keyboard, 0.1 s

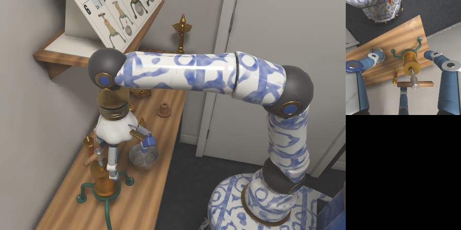R -101 514 389, 0 100 0, -91 0 -42, 101, tips 0 -58 147, 50 29 147, -51 30 147. Base. Camera 773, 3 69 72, 100 -5 0

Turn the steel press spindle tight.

> d5 f1 s14 x1
